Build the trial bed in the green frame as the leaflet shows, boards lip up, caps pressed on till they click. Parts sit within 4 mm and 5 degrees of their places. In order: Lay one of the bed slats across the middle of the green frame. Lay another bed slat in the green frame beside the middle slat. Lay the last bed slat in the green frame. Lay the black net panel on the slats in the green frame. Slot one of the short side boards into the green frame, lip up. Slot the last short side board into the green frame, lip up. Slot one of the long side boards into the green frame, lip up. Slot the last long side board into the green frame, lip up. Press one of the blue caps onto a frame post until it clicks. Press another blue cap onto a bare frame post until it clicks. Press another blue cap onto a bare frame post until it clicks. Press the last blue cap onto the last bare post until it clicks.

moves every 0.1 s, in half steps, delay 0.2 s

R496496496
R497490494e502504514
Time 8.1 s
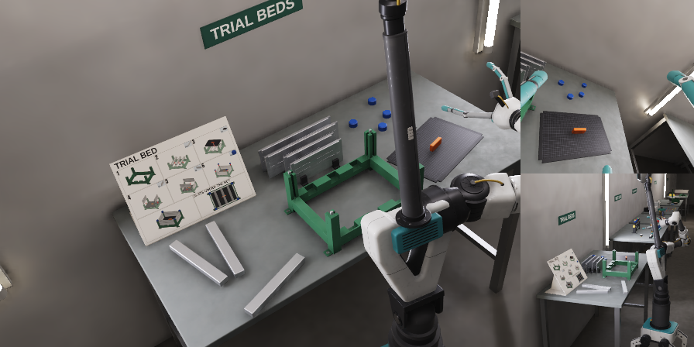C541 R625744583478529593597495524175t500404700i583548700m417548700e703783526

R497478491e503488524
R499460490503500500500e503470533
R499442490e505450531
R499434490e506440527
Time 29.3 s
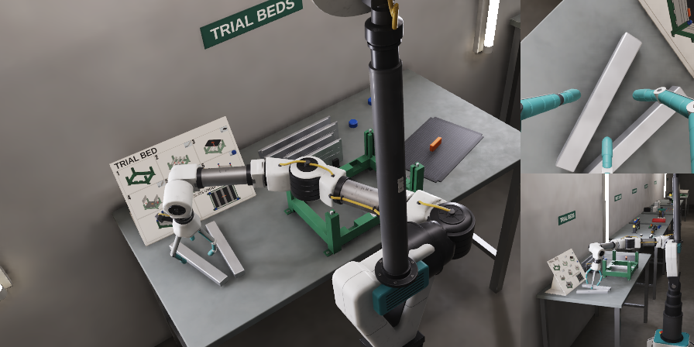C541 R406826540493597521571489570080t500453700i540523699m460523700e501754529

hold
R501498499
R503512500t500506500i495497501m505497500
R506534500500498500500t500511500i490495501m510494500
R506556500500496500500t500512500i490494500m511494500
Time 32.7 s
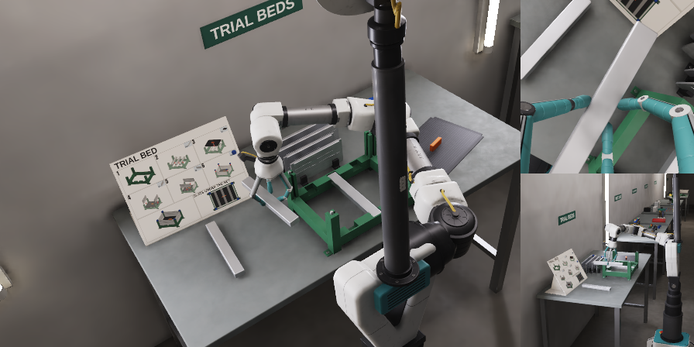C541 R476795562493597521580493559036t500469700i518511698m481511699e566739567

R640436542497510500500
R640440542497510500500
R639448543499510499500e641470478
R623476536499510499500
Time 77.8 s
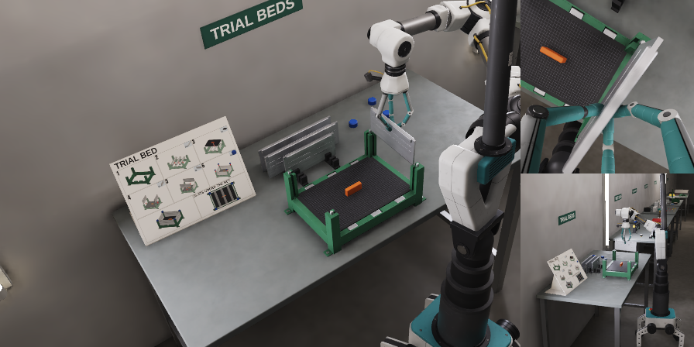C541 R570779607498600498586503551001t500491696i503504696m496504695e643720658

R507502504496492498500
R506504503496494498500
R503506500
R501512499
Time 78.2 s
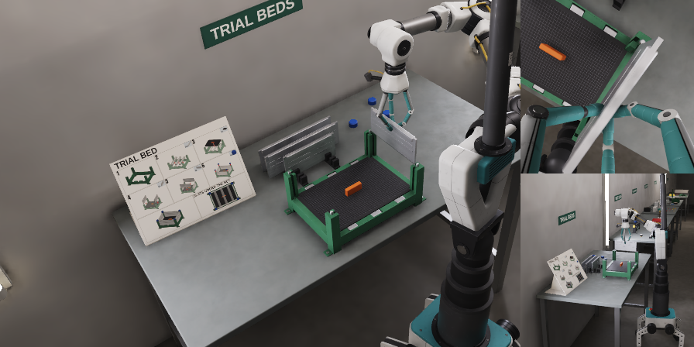C541 R571780608498600495584504554001t500491696i503504696m496504695e645722659

R500516497
R502520496
R499522496
R499516496
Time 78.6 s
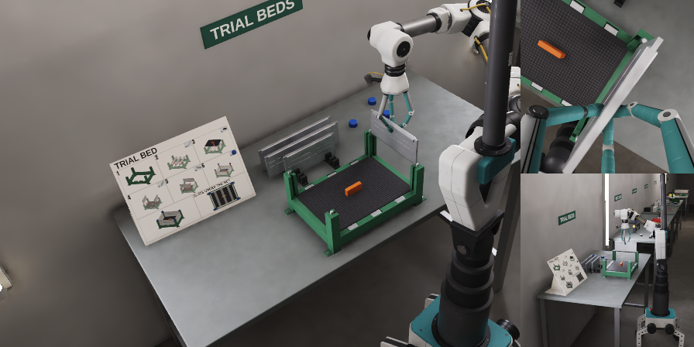C541 R572783608499600495584504554001t500491696i503504696m496504695e645723660

hold
hold
hold
R500498497
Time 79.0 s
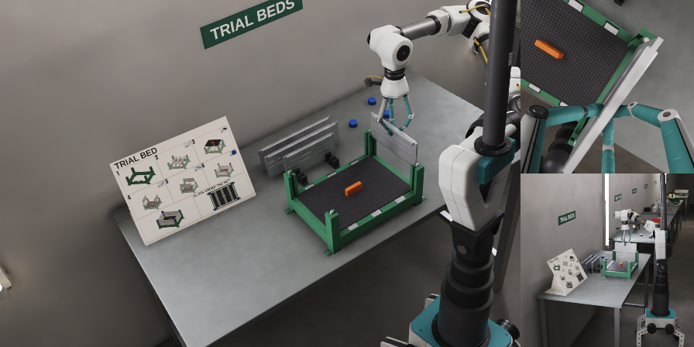C541 R571785608499600495584504554001t500491696i503504696m496504695e645724660

hold
R500500497
R500508497
R500518497501500501500
R500536497
R500550497
R500566497e507532510
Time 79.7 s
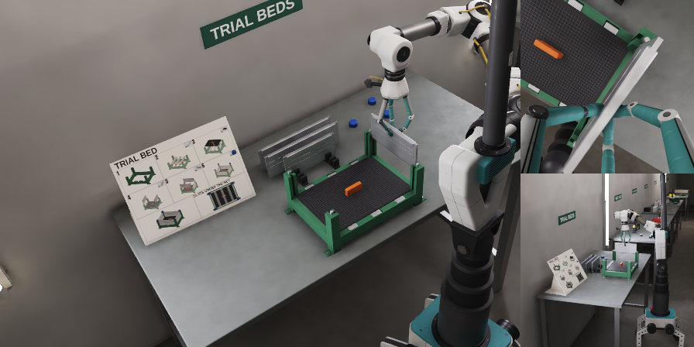C541 R571787608499600495584504554001t500491696i503504696m496504695e645726661

R499576496e504534510
R500578497e503536509
R499572496e503534509
R500560497
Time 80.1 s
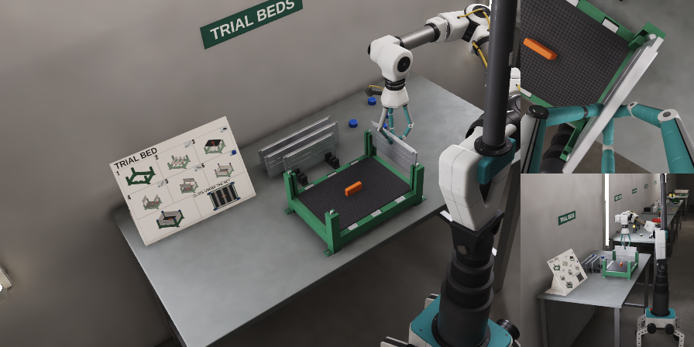C541 R571797608498600495584504554001t500491696i503504696m496504695e645730662

R502544496
R500528497
hold
hold
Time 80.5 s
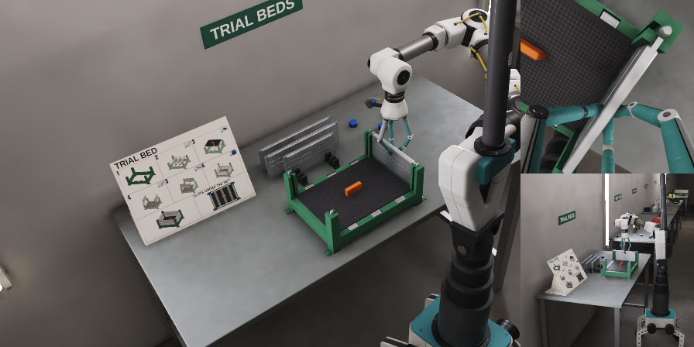C541 R571807608498600495584504554000t500491696i503504696m496504695e644734663

hold
R500506497t500522491i476484486m525484486
R500504497t500507497i491494496m509494496
Rt500499500i500500501m500500501
Rt500499500i501501500m499501500
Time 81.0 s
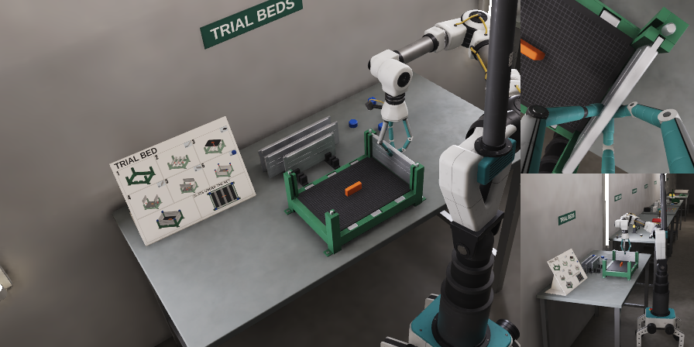C541 R571807608498600495584504554001t500490696i503504696m496504696e644734663

Rt500499500i501501500m499501500
Rt500498500i501501499m499501499
Rt500493500i507503500m494503500
R500492497t500484502i515507502m486507502
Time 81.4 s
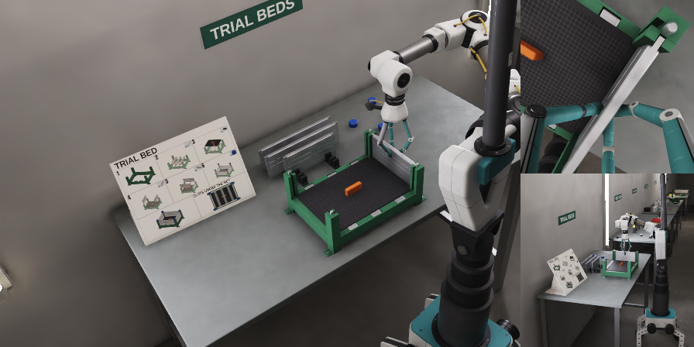C541 R571808608498600495584504554007t500488696i505506696m493506696e644734663

R500470497t500483503i519509503m482509503
R499440499t500489502i515507502
R496404498501498501500t500496501i508503501m492504501
R492384500503494503500i504501501
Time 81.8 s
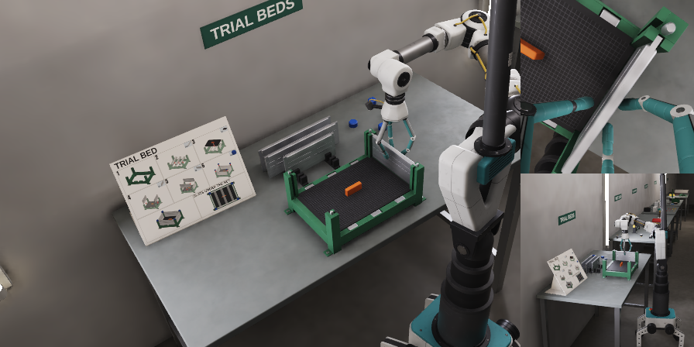C541 R572805608498600495584504554044t500470699i523515699m476514699e645733663

R477390505507484507500e501452486
R463410513509474513500t500499500e502458487
R448444521515466519500e499476493
R441474525518460522500
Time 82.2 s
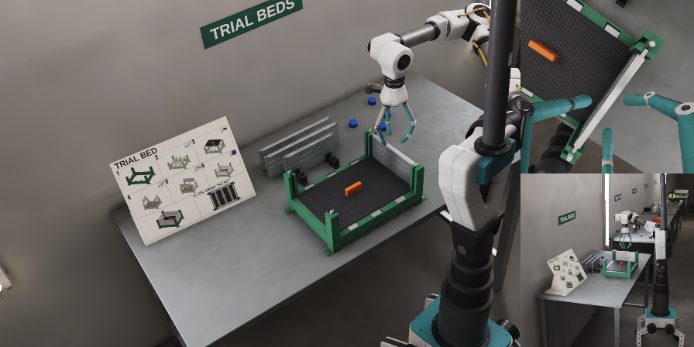C541 R569789609495600497580506560050t500469699i527516700m473516699e644726661

R437496526520458522500
R437510526522458521500
R435514525523458522500
R437516526525458521500
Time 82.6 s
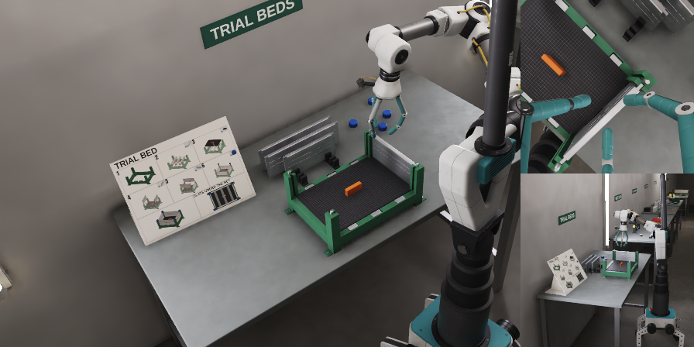C541 R559786614484599504565507576050t500468699i527516700m473516699e642725660

R434518526526458519500
R434518529528458518500
R430520527526456514500
R427520530525456509500e480514502
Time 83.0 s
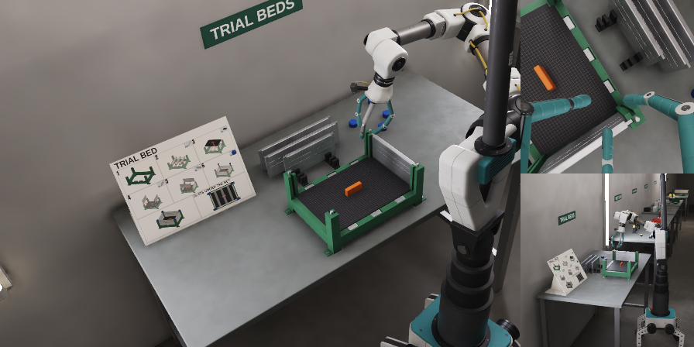C541 R548789619472595512546502589050t500468699i527516700m473516699e640727661

R424520533523454504500
R421520535520454495500
R420520534516452488500
R420520534512454481500
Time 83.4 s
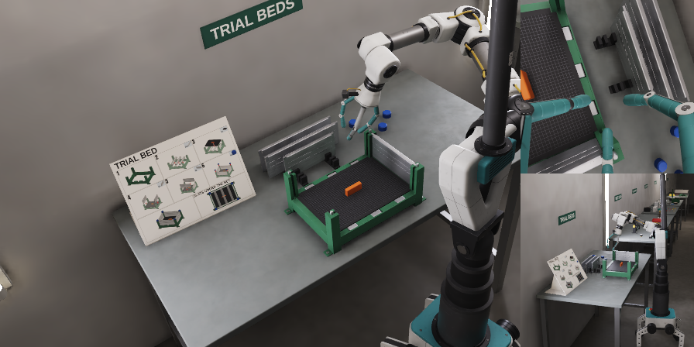C541 R536792625466593516524492597050t500468699i527516700m473516699e635729661

R421518532506454478500
R424516533504456475500
R425516534501456472500
R424518533498456472500
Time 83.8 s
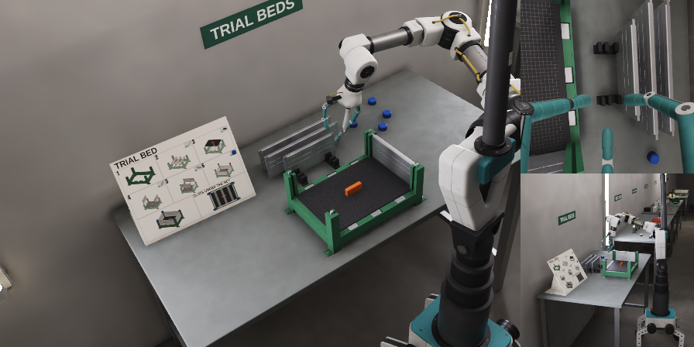C541 R525795630473595513498486599050t500468699i527516700m473516699e624731659

R424518533498456472500
R424520533497456473500
R425522531495456474500
R428530531494456476500
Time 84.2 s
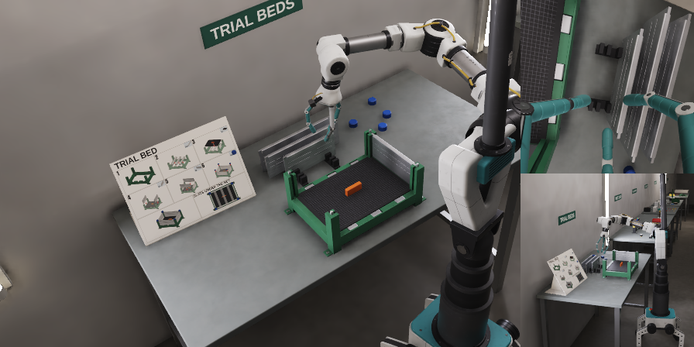C541 R514799636486599507474490596050t500468699i527516700m473516699e609734654

R437542526492462480500
R448552521494468484500
R468542513496480490500
hold
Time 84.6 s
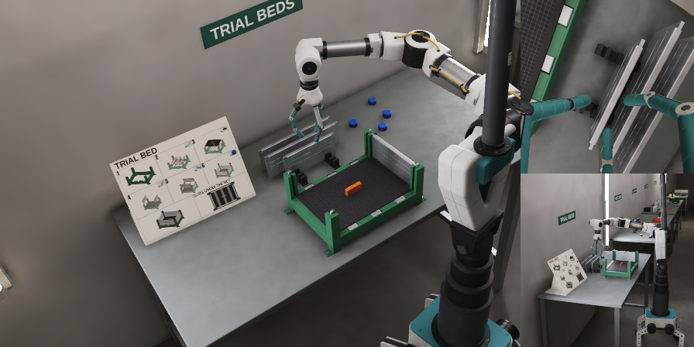C541 R505804640498600501454498589050t500468699i527516700m473516699e595739647

R494508500
hold
hold
hold
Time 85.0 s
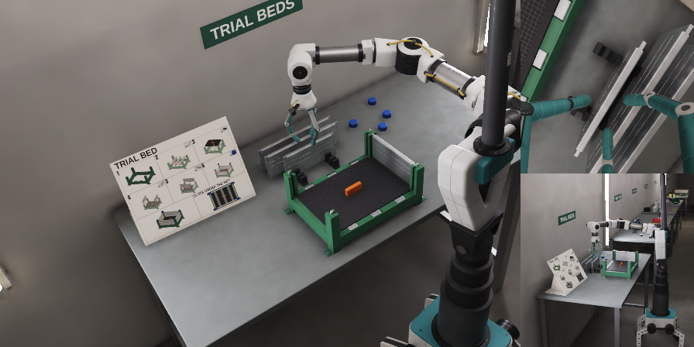C541 R503808641500600500449500586050t500468699i527516700m473516699e592741645

R499522499t500502500i497498500m501499501
R499544499t500508500i492496500m506496501
R500562500t500512500i489494500m510494500
R499564499t500512500i489494500m511494500
R500546497t500512500i489494500m511494500
